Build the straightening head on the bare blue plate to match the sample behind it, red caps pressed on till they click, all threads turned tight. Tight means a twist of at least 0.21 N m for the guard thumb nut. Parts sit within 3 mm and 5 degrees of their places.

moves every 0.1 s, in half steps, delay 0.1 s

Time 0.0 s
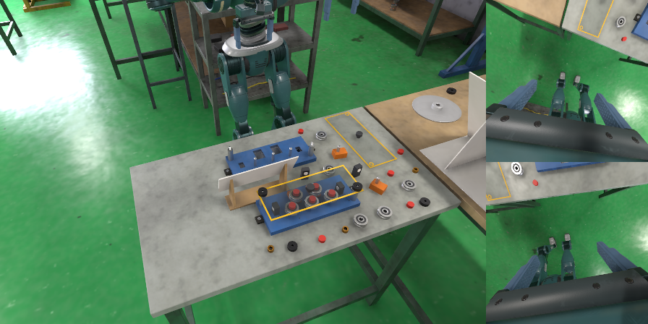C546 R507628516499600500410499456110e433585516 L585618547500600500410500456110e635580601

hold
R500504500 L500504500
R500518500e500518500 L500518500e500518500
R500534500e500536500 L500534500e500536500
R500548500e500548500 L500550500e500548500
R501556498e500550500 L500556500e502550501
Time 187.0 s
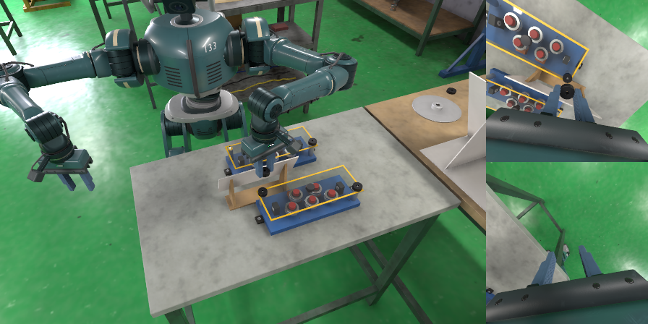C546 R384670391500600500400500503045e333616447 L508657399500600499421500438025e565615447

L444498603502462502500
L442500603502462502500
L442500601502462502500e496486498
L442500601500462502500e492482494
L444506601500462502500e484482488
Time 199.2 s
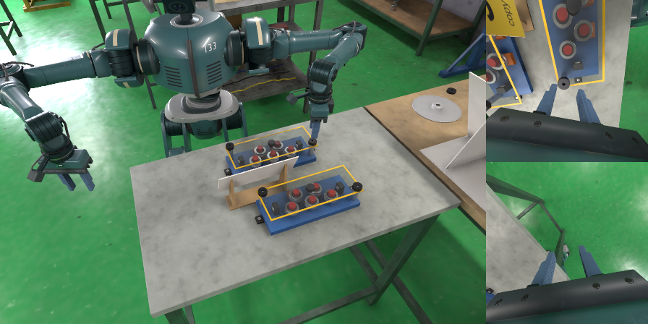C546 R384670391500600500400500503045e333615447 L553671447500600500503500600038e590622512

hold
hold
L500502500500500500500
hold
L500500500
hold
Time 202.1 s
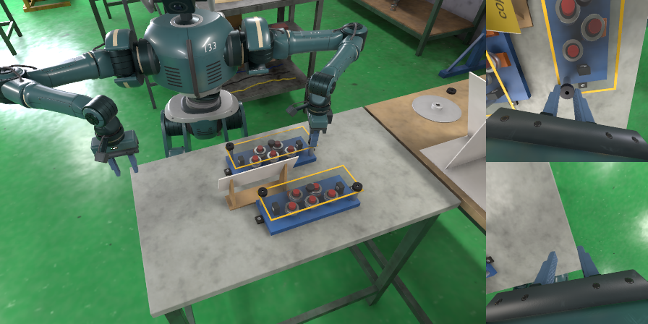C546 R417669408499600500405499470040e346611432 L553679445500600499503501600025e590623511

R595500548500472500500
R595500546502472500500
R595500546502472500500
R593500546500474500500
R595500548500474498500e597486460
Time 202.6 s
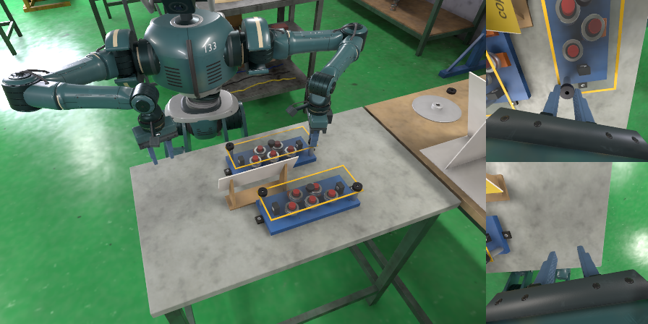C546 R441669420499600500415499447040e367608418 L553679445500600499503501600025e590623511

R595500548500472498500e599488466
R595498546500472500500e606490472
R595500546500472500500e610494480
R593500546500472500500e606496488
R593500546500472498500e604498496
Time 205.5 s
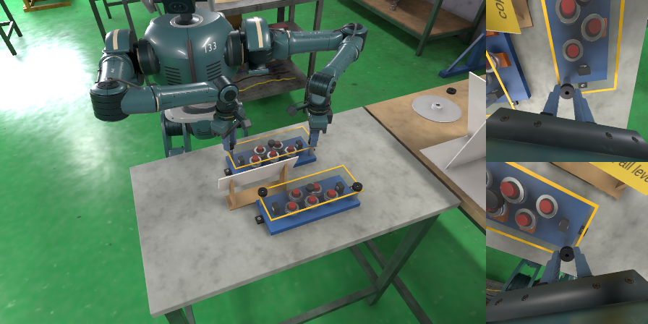C546 R486680442500600500445500416025e418611412 L553679445500600499503501600025e590623511

R500504500500590500500 L500504500502592500500
R500504500500614500492 L500504500502616500500
R500504500500616500500 L500504500502616500500
R500502500500618500500 L500504500502616500500
R500502500500618500500e502482504 L500504500502618500500
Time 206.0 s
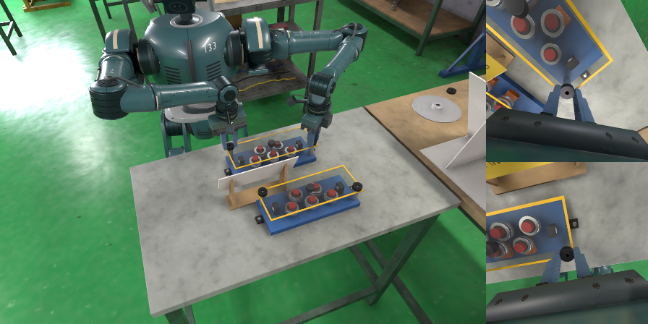C546 R486680442500600500402500482025e418609413 L553679445500600499575500566025e590623511

R502502500500616500500 L500504500502618500500
R502502500500616500500 L500502500502618500500
R502502500500618500500 L500502500502618500500
R502502500500616500500 L500502500502618500500
R502502500500616500500 L500502500502618502500
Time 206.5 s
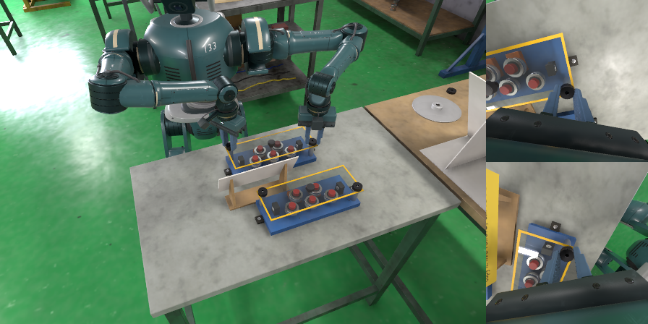C546 R485680442500600500428500569025e418606414 L553679445500600499598500479025e590623511

R504502500500616500500 L500502500502618502500
R504502498500616500500 L502502500502616500500
R504502498500616500500e506478508 L502502500502616500500
R504502498500616500500 L502502500502616500500
R504502498500616500500 L502502500502614500500
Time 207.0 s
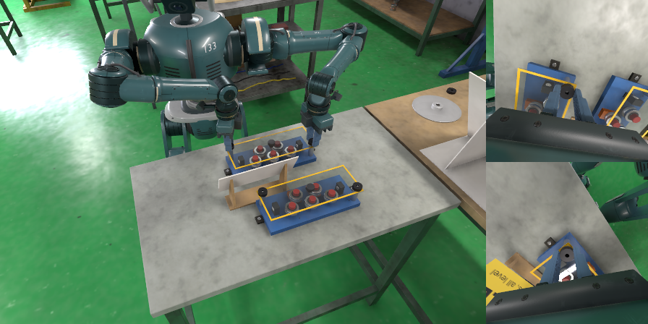C546 R485680442500600500522500598025e419602415 L553679445500600499530499405025e590623511

R504502496500616500500 L502502500502616500500
R504502496500616500500 L502502500504616500500
R504502496500618498500 L502502500504616500500
R502502496500616500500 L502502500502616500500
R502502496498618500500 L502502500502618500500
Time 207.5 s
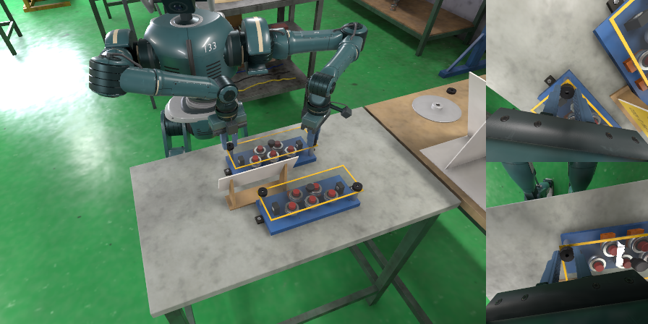C546 R485680442500600501595500532025e420596417 L553679445500600500434499425025e590623511

R502502494498616500500 L502502500502616500500
R502502494500616500500 L502502500502616500500
R502502494498608500500 L502502500502608500500
R500502494498570500500 L500502500502570500500
R500502496500528500500 L500502500502528500500
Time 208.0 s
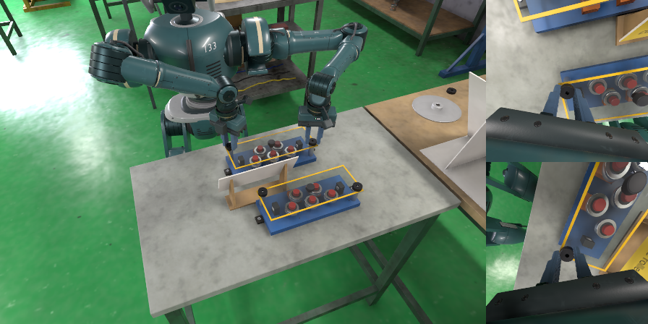C546 R486680442500600500577500436025e422590421 L553679445500600500401500517025e590623511

hold
hold
R500502496498500500511 L500502500500500500511
hold
R500500498500500500500
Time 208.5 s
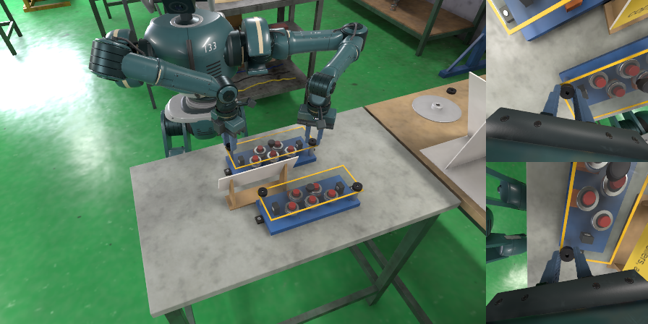C546 R486680442500600500568500427034e423589421 L553679445500600500404500529032e590623511

hold
R500500500500498500500 L500500498500496500500
R500500500500484500500 L500500498500484500500
R500502500500464500500 L500500500500466500500
R500502500500432500500 L500500500500432498500
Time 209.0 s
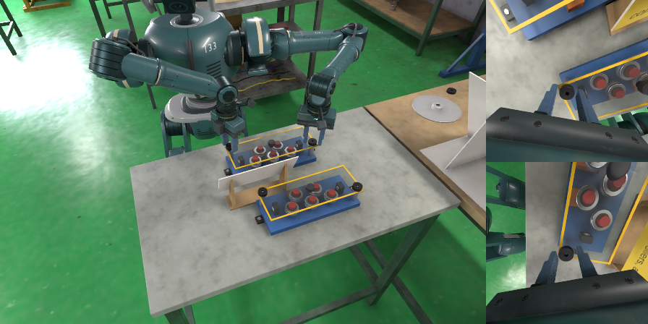C546 R486680442500600500571500430036e423589421 L553680445500600500403500525036e590623511

R500500500500404500500 L500500500500404498500
R500500500500388500500 L500502500500388500500
R500500500500384500500 L500502500498384500500
R500500500500384500500 L500500500498384500500
R500500500500384500500 L500500500500384500500
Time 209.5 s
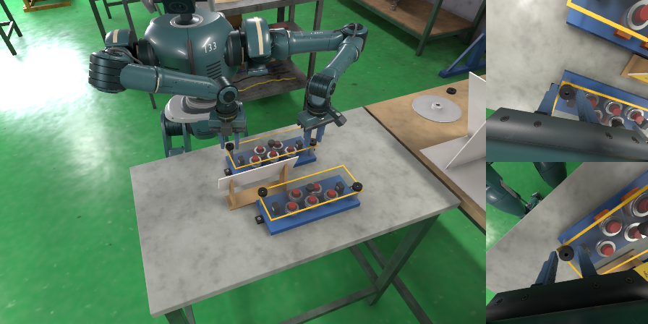C546 R486680442500600500600500504036e421595418 L553680445500600500415500447036e590623511

R500502500500384500500 L500500500500384500500
R500500500500386500500e498516494 L500500500500386498500
R500500500500384500500 L500500500498384498500
R500500500500384500500 L500500500498384498500
R500502500500384498500 L500500500498384500500
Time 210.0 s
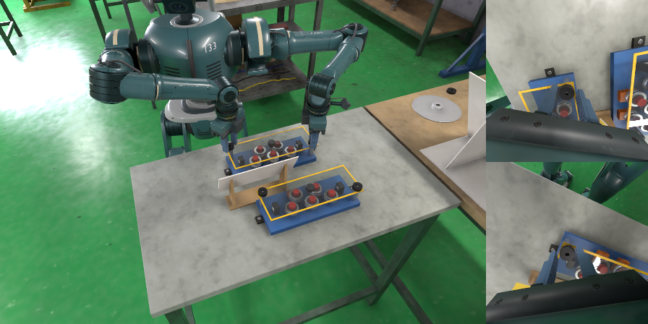C546 R486680442500600500548500588036e419601415 L553680445500600500502500400036e590623511

R500500500500384498500 L500500500500384500500
R500500500500384500500 L500500500500386500500
R500500500500384500500e500510498 L500500500500384500500
R500500500500384500500 L500500500498384498500
R500500500500386500500 L500500500498384498500
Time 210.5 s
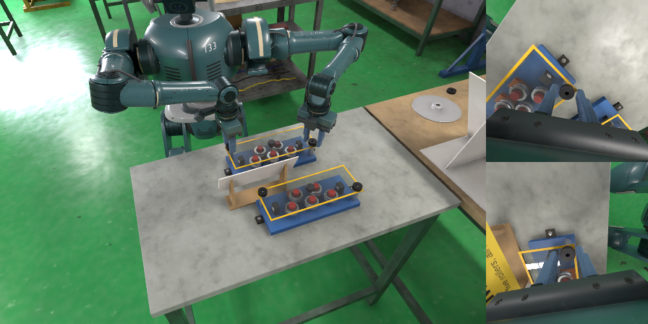C546 R486680442500600500441500581036e418606414 L553680445500600500592501460036e590623511

R500500500500384500500 L500500500498384498500
R500500500500386500500 L500500500500386500500
R500500502500384500500 L500500500500384500500
R500500500500384500500e500508498 L500500500500384500500
R500500500500384500500 L500500500498384498500
